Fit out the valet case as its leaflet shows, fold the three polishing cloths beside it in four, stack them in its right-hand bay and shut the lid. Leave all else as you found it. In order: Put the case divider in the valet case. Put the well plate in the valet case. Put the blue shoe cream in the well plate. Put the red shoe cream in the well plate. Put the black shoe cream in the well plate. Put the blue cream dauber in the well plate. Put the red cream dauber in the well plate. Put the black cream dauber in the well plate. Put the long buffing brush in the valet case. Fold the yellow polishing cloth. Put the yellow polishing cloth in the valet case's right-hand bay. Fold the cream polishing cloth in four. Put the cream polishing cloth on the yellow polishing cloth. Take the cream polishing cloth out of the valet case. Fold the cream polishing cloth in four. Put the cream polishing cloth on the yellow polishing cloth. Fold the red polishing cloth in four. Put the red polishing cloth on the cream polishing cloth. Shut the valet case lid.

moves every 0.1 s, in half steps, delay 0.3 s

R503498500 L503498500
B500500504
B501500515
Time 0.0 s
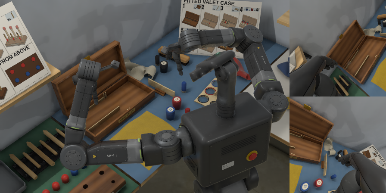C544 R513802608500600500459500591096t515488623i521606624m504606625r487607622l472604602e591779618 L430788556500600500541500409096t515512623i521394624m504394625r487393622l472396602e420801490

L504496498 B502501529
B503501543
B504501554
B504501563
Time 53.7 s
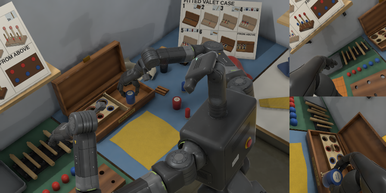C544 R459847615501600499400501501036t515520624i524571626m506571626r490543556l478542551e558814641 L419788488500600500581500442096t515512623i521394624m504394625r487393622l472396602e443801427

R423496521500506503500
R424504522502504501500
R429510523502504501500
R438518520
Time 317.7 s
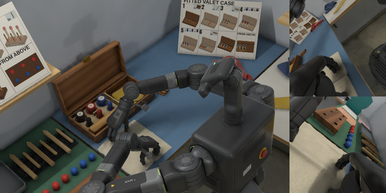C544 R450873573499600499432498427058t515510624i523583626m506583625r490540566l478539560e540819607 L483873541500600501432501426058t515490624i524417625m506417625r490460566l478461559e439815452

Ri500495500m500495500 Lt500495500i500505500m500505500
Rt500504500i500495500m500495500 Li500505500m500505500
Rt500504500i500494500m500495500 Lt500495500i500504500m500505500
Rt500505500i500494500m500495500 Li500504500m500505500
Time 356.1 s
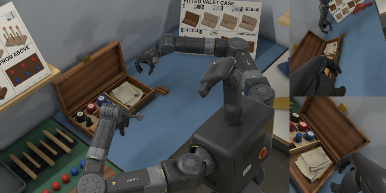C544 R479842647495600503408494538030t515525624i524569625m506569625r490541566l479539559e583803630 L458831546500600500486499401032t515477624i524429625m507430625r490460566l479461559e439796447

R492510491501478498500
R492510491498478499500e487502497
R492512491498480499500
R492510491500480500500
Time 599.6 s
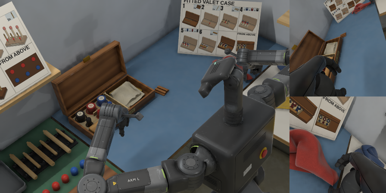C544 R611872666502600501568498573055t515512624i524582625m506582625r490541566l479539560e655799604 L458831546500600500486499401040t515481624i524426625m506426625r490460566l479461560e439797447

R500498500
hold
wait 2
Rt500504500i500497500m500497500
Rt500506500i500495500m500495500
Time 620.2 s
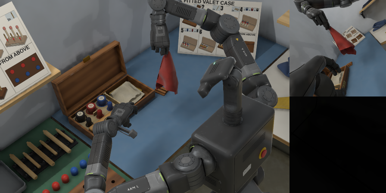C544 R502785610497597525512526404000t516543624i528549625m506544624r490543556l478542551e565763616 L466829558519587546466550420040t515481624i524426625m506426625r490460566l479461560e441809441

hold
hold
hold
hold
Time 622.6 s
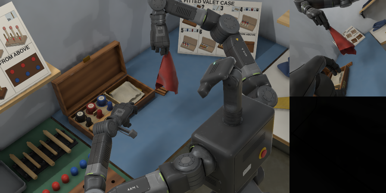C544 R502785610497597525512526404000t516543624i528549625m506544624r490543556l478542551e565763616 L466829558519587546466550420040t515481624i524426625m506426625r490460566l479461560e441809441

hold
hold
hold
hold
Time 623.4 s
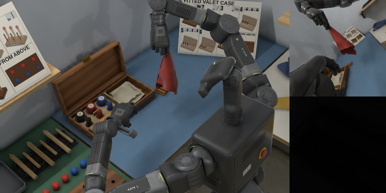C544 R502785610497597525512526404000t516543624i528549625m506544624r490543556l478542551e565763616 L466829558519587546466550420040t515481624i524426625m506426625r490460566l479461560e441809441

hold
hold
hold
hold
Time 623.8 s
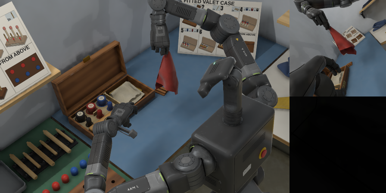C544 R502785610497597525512526404000t516543624i528549625m506544624r490543556l478542551e565763616 L466829558519587546466550420040t515481624i524426625m506426625r490460566l479461560e441809441

hold
hold
hold
hold
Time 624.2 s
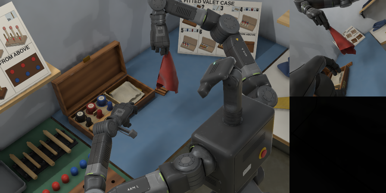C544 R502785610497597525512526404000t516543624i528549625m506544624r490543556l478542551e565763616 L466829558519587546466550420040t515481624i524426625m506426625r490460566l479461560e441809441

hold
hold
hold
hold
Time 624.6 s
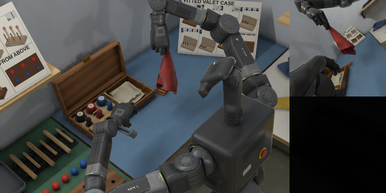C544 R502785610497597525512526404000t516543624i528549625m506544624r490543556l478542551e565763616 L466829558519587546466550420040t515481624i524426625m506426625r490460566l479461560e441809441

hold
hold
hold
hold
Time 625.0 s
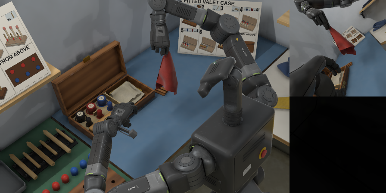C544 R502785610497597525512526404000t516543624i528549625m506544624r490543556l478542551e565763616 L466829558519587546466550420040t515481624i524426625m506426625r490460566l479461560e441809441

hold
hold
hold
hold
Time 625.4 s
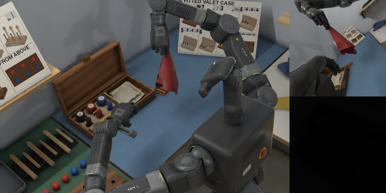C544 R502785610497597525512526404000t516543624i528549625m506544624r490543556l478542551e565763616 L466829558519587546466550420040t515481624i524426625m506426625r490460566l479461560e441809441

L505498504498496496500t500499500
R506500499 L505498509496494492500t501494499i500502499m500502499r500500499l500500499
R506502499503500500500 L506500515493490487500t500498500i500502500m500502500l501500500
R504504498504500501500 L508502519491488483500t500496500i500502500m500502500
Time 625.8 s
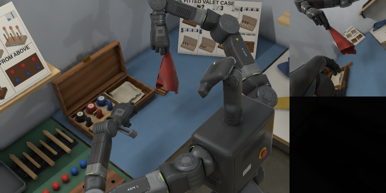C544 R502785610497597525512526404000t516543624i528549625m506544624r490543556l478542551e565763616 L466829558519587546466550420040t515481624i524426625m506426625r490460566l479461560e441809441

R504506498504500501500 L511502524490484477500t500492499i500504500m500504500r500500498l500500498
R505508497504500501500 L511502529488480473500t500501500i500500501m500500501r500500501l499500500
R505508497506498502500 L511502531487480472500i500499500m500499500l500500501
R505508497506500502500 L512502530487480472500
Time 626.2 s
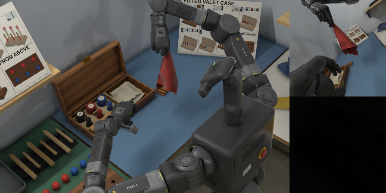C544 R502786610497596527512527404000t516543624i528549625m506544624r490543556l478542551e566763616 L467829561525587543476549416035t515478624i524428625m506427625r490460566l479461559e440809444

R505508497504500501500 L512502530487480472500
R505508497506500499500 L511504529487478472500e494486531
R504508498507500501500 L511504529487478472500e494484531
R502506497506500502500 L511504529487478472500
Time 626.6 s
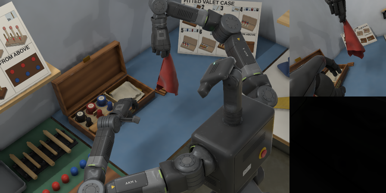C544 R502788610496595531512531406000t516543624i528549625m506544624r490543556l478542551e568763617 L470830567536584540497543410035t515478624i524428625m506428625r490460566l479461560e439808450

R505506497504500501500 L512504530485480470500
R505508497504500501500 L512502530485480470500
R505508497506500502500 L512504530485478470500
R504508495506500502500e507494501 L512504530487478472500
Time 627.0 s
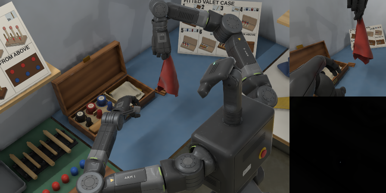C544 R503790610495594535512535407000t516543624i528549625m506544624r490543556l478542551e569764617 L472831573548579538520532407036t515478624i524428625m506428625r490460567l479461560e437805456

R505506497506500499500 L514506531489480471500
R505508497506500499500 L517508531492480471500
R502510497506500502500 L523516536498480470500
R502508497506500502500 L531518542503482470500
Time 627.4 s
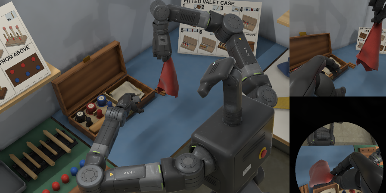C544 R503792609495592538511539408000t516543624i528549625m506544624r490543556l478542551e570764618 L474832580558572538539516409036t515478624i524428625m506428625r490460567l479461560e437805463

R504506498504500501500 L532520540507484472500
R505504497504500501500 L527516534507486478500
R502502497 L521512524506488482500
R502500497503500500500 L515508517506492487500
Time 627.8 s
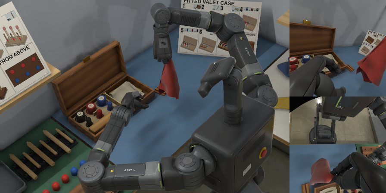C544 R503794609494590542511543410000t516543624i528549625m506544624r490543556l478542551e571763618 L479835588567559545553504415036t515478624i524428625m506428625r490460567l479461560e437811470

L508504509
hold
hold
hold
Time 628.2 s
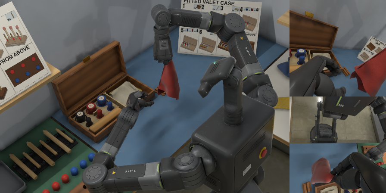C544 R504795609494589544511545411000t516543624i528549625m506544624r490543556l478542551e572763618 L483838594570548553560500420036t515479624i524428625m506428625r490460567l479461560e439821474

hold
hold
hold
hold
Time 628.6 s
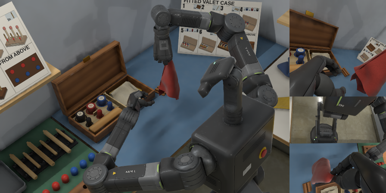C544 R504795609494589545511545411000t516543624i528549625m506544624r490543556l478542551e572763618 L484838595571547553560500420036t515478624i524428625m506428625r490460567l479461560e440821475

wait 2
L504498501501498498500t500497500i500503500m500503500
L508500506502498497500t500496500i500501500m500501500r500500499l500500499
L513502510505496494500t501488498i499505499m500505499r500500497l500500498
L513502513508494493500t500498500i500501500m500501500r499500500l500500499
L518506516509494489500t500493498i500504499m500504499r500500499l500500499e516542512
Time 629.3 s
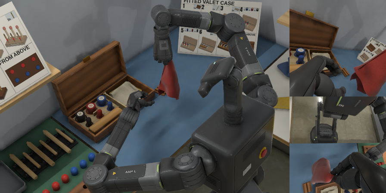C544 R504795609494589545511545411000t516543624i528549625m506544624r490543556l478542551e572763618 L484838595570546554561500420035t515478624i524429625m506428625r490460567l479461560e440822475

L520506520510492487500t499505501i501499501m500499501r500500501l500500501e520550516
R501498498 L521506522511492486500i500499501
L521506522511492489500
L523504526509492492500
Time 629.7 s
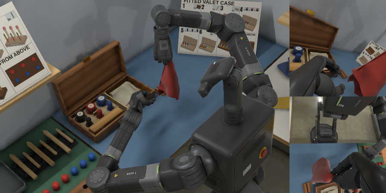C544 R504795609494589545511545411000t516543624i528549625m506544624r490543556l478542551e572763618 L486839598571540558563500422024t515471623i523432625m506432624r490460565l479461558e442829477

L526506528506494492500
L525506527
L523504523
L516500518
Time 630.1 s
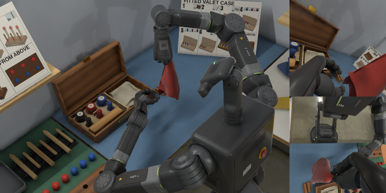C544 R504795609494589545511545411000t516543624i528549625m506544624r490543556l478542551e572764618 L490840603570530564567500426029t515475624i524431626m506431625r490460566l479461559e448840481

L514502511
L508500506
hold
hold
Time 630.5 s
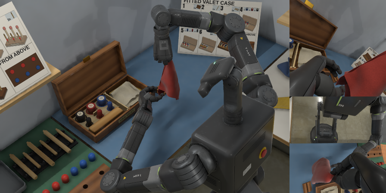C544 R504795609494589545511545411000t516543624i528549625m506544624r490543556l478542551e572764618 L495841609570528565568500427029t515475624i524431626m506431625r490460566l479461559e453845487

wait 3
L500498497
hold
L500498497
hold
hold
Lt500497500i500504500m500503500
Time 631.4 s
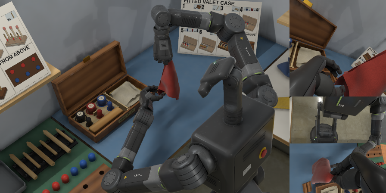C544 R504795609494589544511545411000t516543624i528549625m506544624r490543556l478542551e572764618 L495841610570528566568500427029t514475624i524431626m506431625r490460566l479461559e453846488

Lt500495500i500506500m500505500
Li500506500m500505500
Lt500496500i500506500m500505500
Lt500496500i500506500m500505500
Lt500496500i500506500m500505500
Lt500496500i500507500m500505500
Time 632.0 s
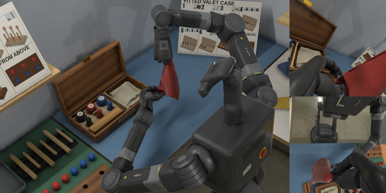C544 R504795609494589544511545411000t516543624i528549625m506544624r490543556l478542551e572764618 L495841610570528565568500427020t515471624i524436626m506435625r490460566l479461559e453846488

Lt500496500i500507500m500505500
Lt500496500i500506499m500505500
Lt500496500i500504499m500506500
Lt500496500i500506499m500506500
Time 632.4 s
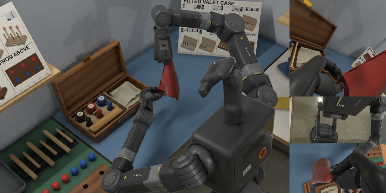C544 R504795609494589544511545411000t516543624i528549625m506544624r490543556l478542551e572764618 L495841610570528565568500427009t515467624i524443626m506441626r490460566l479461559e453846487

Lt500495500m500506499
L503496500t500494500m500506499
Lt500492499
Lt501490497i498503499m500505498
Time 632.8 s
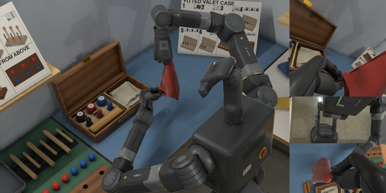C544 R504795609494589544511545411000t516543624i528549625m506544624r490543556l478542551e572764618 L495841610570528565568500427000t515463625i524449626m506447626r490460566l479461559e453846487

Lt502479492i496509497m499510494r500499498l500500498
Lt504469486i495514494m498515491r500500497l501500497
Lt504467484i495515493m498516490
Lt504467485r500500497l501499497
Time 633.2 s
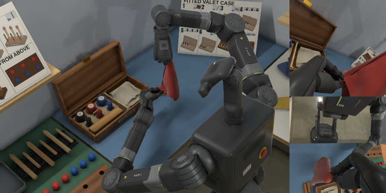C544 R504795609494589544511545411000t516543624i528549625m506544624r490543556l478542551e572764618 L496841610570528565568500427000t515463626i525451625m507449627r490460566l479461559e453846488

Lr500500497
Lr500500497l500500498
Lr500500497l500500498
Ll500500498
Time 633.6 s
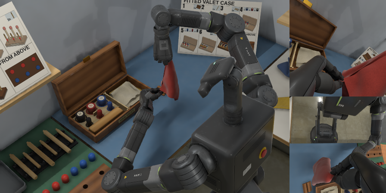C544 R504795609494589544511545411000t516543624i528549625m506544624r490543556l478542551e572764618 L496841610570528566568500427000t514462625i523452625m505450626r490460562l479461556e453846488

Lr500499497l500499498
Ll500499498
hold
Lr499499499l500499499
hold
Lr499499499
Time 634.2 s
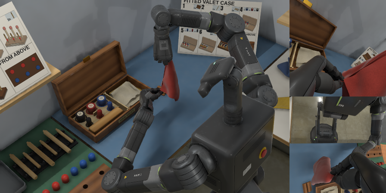C544 R504795609494589544511545411000t516543624i528549625m506544624r490543556l478542551e572764618 L496841610570528565568500427000t514462625i523453625m505450626r491459557l479459552e453846488

Lr500498499
hold
hold
hold
hold
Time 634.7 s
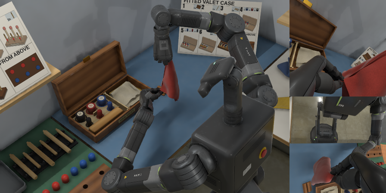C544 R504795609494589544511545411000t516543624i528549625m506544624r490543556l478542551e572764618 L496841610570528565568500427000t514462625i523453625m505450626r490457556l478458551e453846488

hold
hold
hold
hold
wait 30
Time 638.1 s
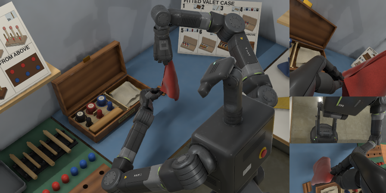C544 R504795609494589544511545411000t516543624i528549625m506544624r490543556l478542551e572764618 L496841610570528565568500427000t514462625i523453625m505450626r490457556l478458551e453846488

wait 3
R502498497 L500498500500502503500
R505498494500498500500 L496496502501504506500
R506498492500496500500 L491494505503508510500
R507500491500496500500 L488492509502512514500
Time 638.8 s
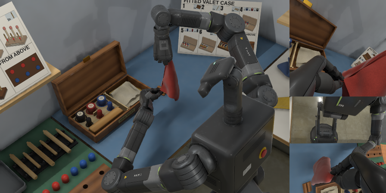C544 R504795609494589544511545411000t516543624i528549625m506544624r490543556l478542551e572764618 L496841610570528565568500427000t514462625i523453625m505450626r490457556l478458551e453846488

R509500489500496500500 L485492509500514516500
R510502487498494499500 L483490512501516518500
R512502484498494499500 L483488515501518521500
R514504483498492499500 L482484516501522524500
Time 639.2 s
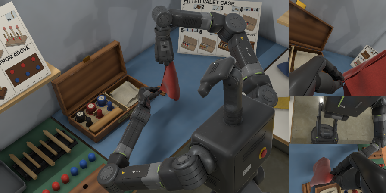C544 R505795608493589544513545412000t516543624i528549625m506544624r490543556l478542551e572764619 L494841611572533561563505422000t514462625i523453625m505450626r490457556l478458551e450840489

R515506481497492500500 L482482516501522524500
R514508483497492500500 L478480515501520524500e504314554
R515508484498492499500 L479480514500520526500e529324561
R515508484498492499500 L477476513501522528500
